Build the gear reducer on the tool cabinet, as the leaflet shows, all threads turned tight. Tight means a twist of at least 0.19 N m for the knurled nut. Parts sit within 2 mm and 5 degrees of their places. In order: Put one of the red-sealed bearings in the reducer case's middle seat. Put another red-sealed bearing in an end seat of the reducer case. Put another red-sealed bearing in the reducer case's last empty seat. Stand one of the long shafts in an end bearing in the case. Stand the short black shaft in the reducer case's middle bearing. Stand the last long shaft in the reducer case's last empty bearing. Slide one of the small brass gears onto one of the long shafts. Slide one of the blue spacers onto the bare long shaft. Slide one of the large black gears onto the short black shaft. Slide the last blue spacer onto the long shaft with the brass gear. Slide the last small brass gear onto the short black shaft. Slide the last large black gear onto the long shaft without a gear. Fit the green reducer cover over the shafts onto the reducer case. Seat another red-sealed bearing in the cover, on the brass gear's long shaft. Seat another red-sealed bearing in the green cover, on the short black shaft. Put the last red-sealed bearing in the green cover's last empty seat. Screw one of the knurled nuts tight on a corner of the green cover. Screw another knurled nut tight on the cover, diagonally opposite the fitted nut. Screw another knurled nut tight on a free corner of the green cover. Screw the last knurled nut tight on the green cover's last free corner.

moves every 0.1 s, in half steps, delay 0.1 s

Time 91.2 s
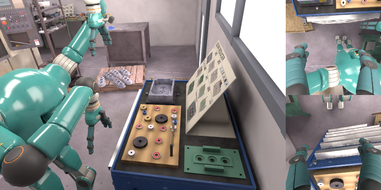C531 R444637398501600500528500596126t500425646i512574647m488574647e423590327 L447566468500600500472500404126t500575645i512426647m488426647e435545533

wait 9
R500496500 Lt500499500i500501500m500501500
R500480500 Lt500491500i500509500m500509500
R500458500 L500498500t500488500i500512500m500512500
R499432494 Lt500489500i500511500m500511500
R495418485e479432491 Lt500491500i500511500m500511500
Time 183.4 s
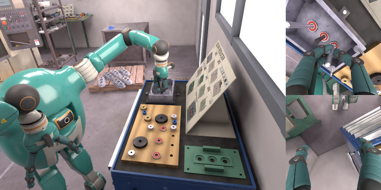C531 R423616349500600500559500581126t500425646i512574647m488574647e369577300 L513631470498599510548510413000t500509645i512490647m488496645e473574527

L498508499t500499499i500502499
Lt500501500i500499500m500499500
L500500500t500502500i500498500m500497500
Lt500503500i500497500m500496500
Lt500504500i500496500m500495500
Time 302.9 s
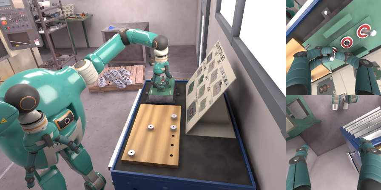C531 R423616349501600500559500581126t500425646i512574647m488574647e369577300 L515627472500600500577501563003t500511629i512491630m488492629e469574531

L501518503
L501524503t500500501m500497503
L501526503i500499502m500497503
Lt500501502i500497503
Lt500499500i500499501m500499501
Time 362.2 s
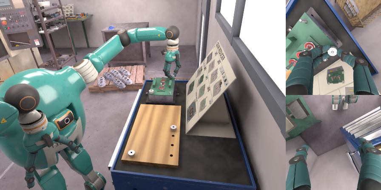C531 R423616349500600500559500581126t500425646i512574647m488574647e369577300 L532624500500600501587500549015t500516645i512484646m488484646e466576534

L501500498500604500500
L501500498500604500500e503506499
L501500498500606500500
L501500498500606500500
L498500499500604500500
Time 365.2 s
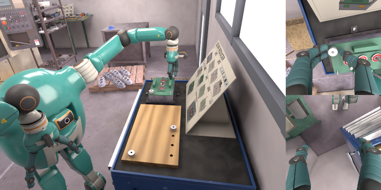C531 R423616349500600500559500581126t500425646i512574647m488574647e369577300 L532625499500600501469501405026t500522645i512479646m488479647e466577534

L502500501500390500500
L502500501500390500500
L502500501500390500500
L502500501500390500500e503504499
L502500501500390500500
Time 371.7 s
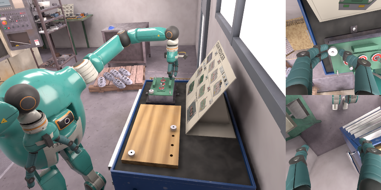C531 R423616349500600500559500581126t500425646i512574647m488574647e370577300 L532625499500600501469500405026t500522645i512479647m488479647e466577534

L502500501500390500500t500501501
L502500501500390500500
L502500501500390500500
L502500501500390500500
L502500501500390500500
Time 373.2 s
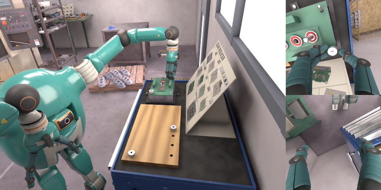C531 R423616349500600500559500581126t500425646i512574647m488574647e370577300 L532625500500600501537499593027t500523646i512479647m488479647e466577534

L498500499499390502500
L498502499500392500500t500495500i500504500m500504500
L498500499500410500500t500494500i500505500m500505500e499504502
L498500499500434500500t500494500i500505500m500505500
L500500500500462500500t500494500i500505500m500505500
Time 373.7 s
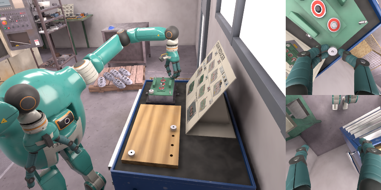C531 R423616349500600500559500581126t500425646i512574647m488574647e370577300 L531625500500600501444499583021t500520646i512481647m488481647e465576534

Lt500499499i500501500m500505500
Lt500496498i500503499m500502499
Lt500489495i500508497m500507497
L500500500500504500500t500485494i500510496m500509496
L500500500500526500500t500486495
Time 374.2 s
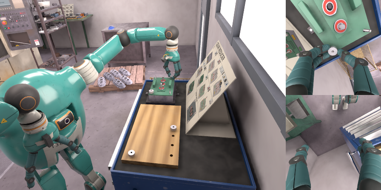C531 R423616349500600500559500581126t500425646i512574647m488574647e370577300 L531625500500600501431500573016t500518646i512483647m488484647e465576534

L500498500500552500500
L502498501500578500500
L503500499500598500500
L503500499500608500500
L503498499500610500500e506506499
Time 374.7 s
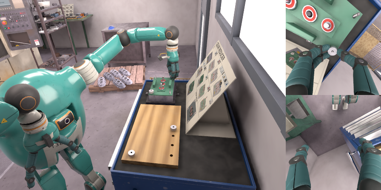C531 R423616349500600500559500581126t500425646i512574647m488574647e370577300 L532625500500600501480499598015t500516645i512483647m488485646e465576534

L503498499500612500500
L501500498500612500500
L501500498500610500500
L501498498500610500500
L501498498500610500500
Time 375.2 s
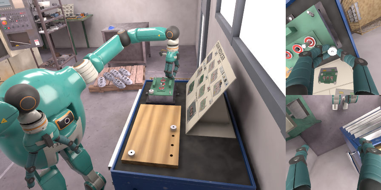C531 R423616349500600500559500581126t500425646i512574647m488574647e369577300 L532625500499600501573500568015t500516645i512483647m488484646e466576534

L501500498498610499500e499504502
L500500500498610499500
L498498499501610498500
L498498499501610498500
L500500500500610500500t500488495i500511496
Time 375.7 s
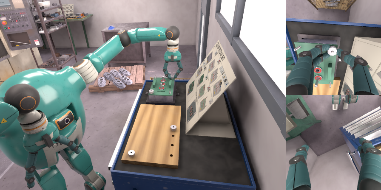C531 R423616349500600500559500581126t500425646i512574647m488574647e369577300 L532625499500600501596500472015t500516645i512483647m488484646e466576534

L500498500500610500500e502506501
L500498500500612500500t500487495i500512496m500511496
L500500500500612500500t500485493i500513495m500512495
L499500502500610500500t500483493i500514495m500513495
L499498502500610500500
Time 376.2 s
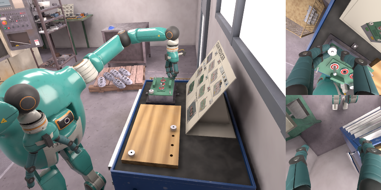C531 R423616349500600500559500581126t500425646i512574647m488574647e369577300 L532625499500600501526501403015t500516645i512484646m488484646e466577534

L499498502498610499500
L499498502498610499500e499506502
L499498502500610500500
L502498501500610500500
L502498501500610500500t500486494i500512496m500510496
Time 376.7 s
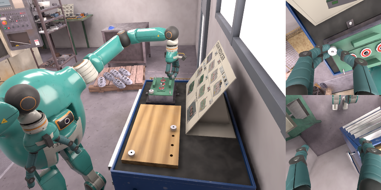C531 R423616349500600500559500581126t500425646i512574647m488574647e370577300 L531625499500600501431500428015t500516646i512484646m488485646e466577534

L502498501498610499500t500487495i500510497m500509497
L502498501498608499500t500489496i500508497m500507498e501506503
L502498501500590500500t500496499i500503499m500503499
L502498501501564498500t500501500i500499500m500499500
L500500500500512500500t500502500i500498500m500498500
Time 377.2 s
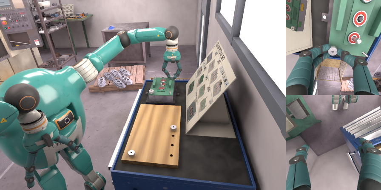C531 R423616349501600500559500581126t500425646i512574647m488574647e369577300 L531624500500600500401500516016t500517646i512484647m488484646e466578535

L500500500500462500500t500503500i500497500m500496500
L501500498500422500500t500503500i500496500m500496500
L499500497500400500500t500503500
L499500497500392500500i500498500
L501500498500390500500t500502499e503506499
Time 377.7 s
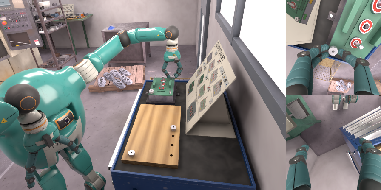C531 R423616349500600500559500581126t500425646i512574647m488574647e369577300 L531624500500600501403500477024t500521646i512479647m488480647e466577534

L501500498500390500500t500501499m500499500
L501500498500390500500
L500500500500390500500
L503500499500390500500
L503500499500390500500
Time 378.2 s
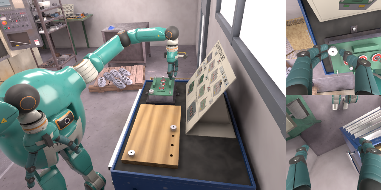C531 R423616349500600500559500581126t500425646i512574647m488574647e369577300 L532624499500600501469501405027t500523645i512479647m488479647e466577534

L502500501500390500500
L502500501500390500500e503504499
L502500501500390500500
L502500501500390500500
L501500503500390500500
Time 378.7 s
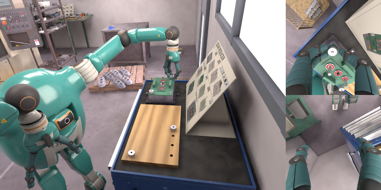C531 R423616349500600500559500581126t500425646i512574647m488574647e369577300 L532624499500600501565501424027t500523645i512479647m488479647e466577534

L500500500500390500500
L500500500500390500500
L499500502500390500500e499504502
L501500503500390500500
L501500503500390500500
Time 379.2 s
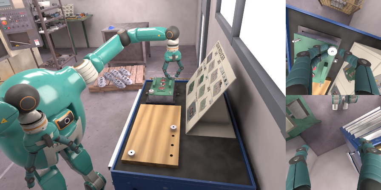C531 R423616349500600500559500581126t500425646i512574647m488574647e370577300 L532625500500600501599500517027t500523645i512479647m488479647e466576534

L499500502500390500500
L497500501500390500500
L497500501500390500500e499504502
L499498502500390500500
L499498502500390500500
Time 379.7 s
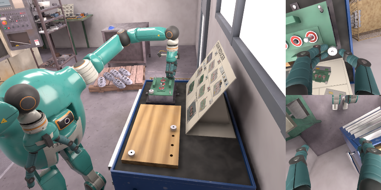C531 R423616349500600500559500581126t500425646i512574647m488574647e370577300 L532625500500600501537499593027t500523645i512479647m488479647e466576534

L497500501500388500500
L498500499500392500500t500496500i500505500m500504500
L498500499500410500500t500495500m500505500e502504501
L499500497498434499500t500495500i500505500m500505500
L500500500498464499500t500495500i500500499m500505500
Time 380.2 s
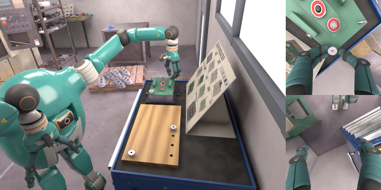C531 R423616349500600500559500581126t500425646i512574647m488574647e370577300 L531624500500600501444499583022t500520645i512481647m488481647e465576534

L499502502t500500499i500499500m500505500
L500500500500498500500t500499500i500502500m500501500
Lt500493498i500508498m500505498
Lt500487495i500511496m500509496
L500500500500504500500i500509497
L500500500500526500500i500510496
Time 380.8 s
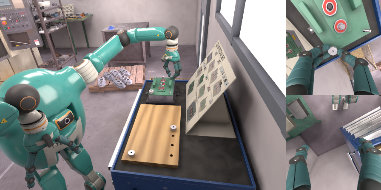C531 R423616349500600500559500581126t500425646i512574647m488574647e370577300 L531624500500600500431500573016t500517645i512484647m488485647e465576534

L500500500500552500500i500510497m500509497
L502500501500578500500t500488496
L502500501500598500500t500488495
L502500501500608500500i500511496m500509496
L502500501500610500500t500487495m500510496e503506499
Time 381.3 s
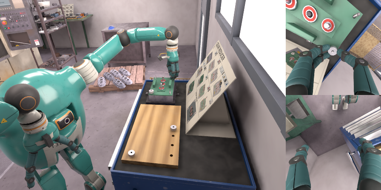C531 R423616349500600500559500581126t500425646i512574647m488574647e369577300 L532625500500600500480500598015t500517645i512484647m488485646e465576534

L502500501500610500500
L502500501501610498500
L501500498501610498500i500512496m500511496
L501500498500612500500t500485494i500513495m500512495
L501500498500612500500
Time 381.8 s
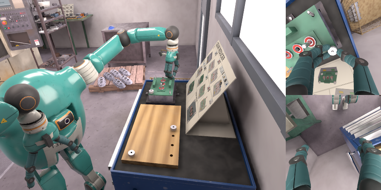C531 R423616349501600500559500581126t500425646i512574647m488574647e370577300 L532625500500600500573500568015t500517645i512484646m488485646e466576534

L501500498500610500500e503504499
L501500498501610498500i500513495
L500498500501610498500
L500498500500610500500
L500500500500610500500
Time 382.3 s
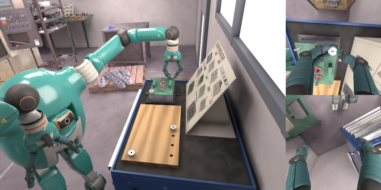C531 R423616349500600500559500581126t500425646i512574647m488574647e370577300 L532625499500600501596500472015t500517645i512484646m488485646e466577534

L500500500500610500500e502506501
L500498500500610500500
L500498500500610500500
L498500499500610500500
L500500500498612499500
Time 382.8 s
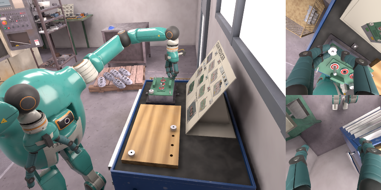C531 R423616349500600500559500581126t500425646i512574647m488574647e370577300 L532625499500600501526501403015t500517645i512484646m488485646e466577534

L499498502498612499500
L499498502500610500500e499506502
L499500502500610500500
L499498502500610500500
L499498502500610500500
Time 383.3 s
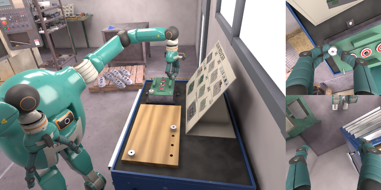C531 R423616349500600500559500581126t500425646i512574647m488574647e370577300 L531625499500600501431500428015t500517645i512484646m488485646e466578534

L499500502500610500500
L499498502500608500500t500488495i500510497m500509497
L499498502500590500500t500496499i500503499m500503499e502506501
L500498500500562500500t500501500i500499500m500499500
L500500500500512500500t500502500i500498500m500498500
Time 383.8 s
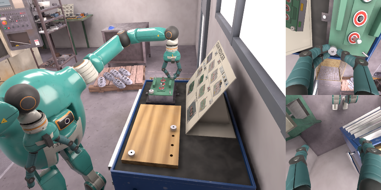C531 R423616349500600500559500581126t500425646i512574647m488574647e370577300 L531625500500600501401500516015t500517645i512484647m488485646e465578534

L500500500500462500500t500503500i500497500m500497500
L501500498500424500500t500503500i500497500m500497500
L499500497500402500500
L499500497500392500500t500502500m500498500
L501500498500390500500i500499500m500498500e499504502
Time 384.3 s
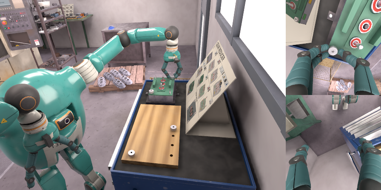C531 R423616349500600500559500581126t500425646i512574647m488574647e370577300 L531625500500600501402500478023t500521646i512480647m488481646e466577534

L503500499500390500500
L503500499500390500500
L501500498500390500500m500499500
L501498498500392500500
L502500501500392500500
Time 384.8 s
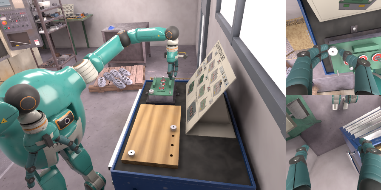C531 R423616349500600500559500581126t500425646i512574647m488574647e370577300 L532624499500600501468501405026t500522646i512479647m488479646e466577534

L502500501500390500500e499504502
L502500501500390500500
L502500501500390500500
L502502501500390500500
L502500501500390500500
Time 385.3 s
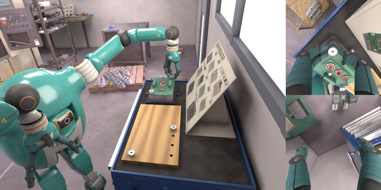C531 R423616349500600500559500581126t500425646i512574647m488574647e370577300 L532625499500600501564500423026t500522646i512479647m488479647e466577534

L501500503500390500500e499504502
L499498502500390500500
L499498502500390500500
L499500502500390500500
L499502502500392500500
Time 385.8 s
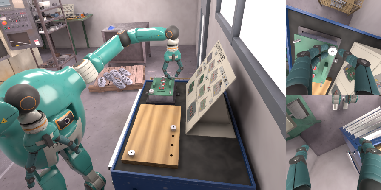C531 R423616349500600500559500581126t500425646i512574647m488574647e370577300 L532624500500600501599500515026t500522646i512479647m488479647e466577534

L499500502499392502500e502504501
L499500502499390502500
L500500500500390500500
L497502501502390501500
L498498499500394500500t500495500i500505500m500504500
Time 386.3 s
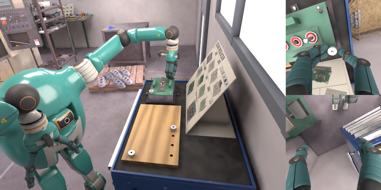C531 R423616349500600500559500581126t500425646i512574647m488574647e369577300 L532625500500600500539500592026t500522646i512479647m488479647e466576534

L500500500500410500500i500506500m500505500
L500500500500432500500t500495500
L500500500500464500500t500495500i500501500m500505500
L500500500500488500500t500499500m500505500e499508502
Lt500496499i500504499m500502500
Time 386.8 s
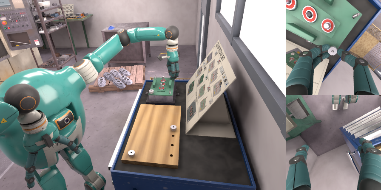C531 R423616349500600500559500581126t500425646i512574647m488574647e369577300 L532624500500600501469499595018t500518646i512483647m488483647e465576534

Lt500490496i500510497m500506497
L499500502500504500500t500486494i500512496m500509496
L500500500500524500500
L500500500500550500500i500512496m500509497
L500500500500576500500
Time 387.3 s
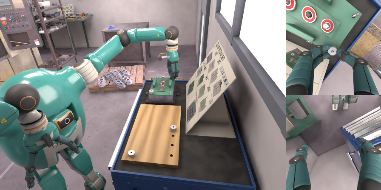C531 R423616349501600500559500581126t500425646i512574647m488574647e370577300 L532625500500600501475499597015t500516645i512483647m488484646e465577534

L502500501500594500500
L503500499500602500500
L501500498500604500500
L501498498500606500500e502506501
L501498498500606500500
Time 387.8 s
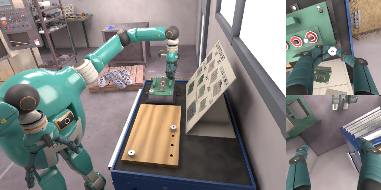C531 R423616349500600500559500581126t500425646i512574647m488574647e370577300 L532625500500600501556500583015t500516645i512484647m488484646e466576534

L501500498500606500500
L501500498500604500500
L501498498500604500500
L498500499498606499500
L498500499498606499500
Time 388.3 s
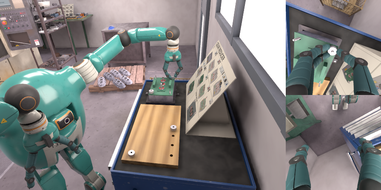C531 R423616349500600500559500581126t500425646i512574647m488574647e369577300 L532625500499600501600501500015t500516645i512484647m488484646e466576534

L498498499501604498500e502506501
L498498499501604498500
L498500499500606500500
L498500499500606500500
L498498499500602500500
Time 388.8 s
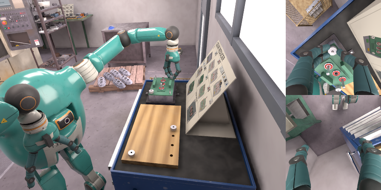C531 R423616349500600500559500581126t500425646i512574647m488574647e369577300 L532625499500600501555501417015t500516645i512484647m488484646e466577534

L499498502500584500500
L499500502500564500500
L500500500500536500500
L500498500t500486495m500509497
Lt500486494i500513495m500510496
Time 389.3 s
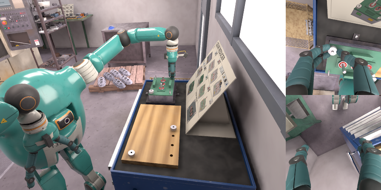C531 R423616349500600500559500581126t500425646i512574647m488574647e369577300 L532625499500600501491501400015t500517645i512484647m488485646e466576534

Lt500484494i500514495m500511496
Lt500482492i500515494m500513495
hold
hold
Lm500512495
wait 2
L500498500500522500500t500472486i500523490m500520491e502508501
L500498500500548500500t500461474i500533482m500530484
L499496502500570500500t500460472i500534481m500531483
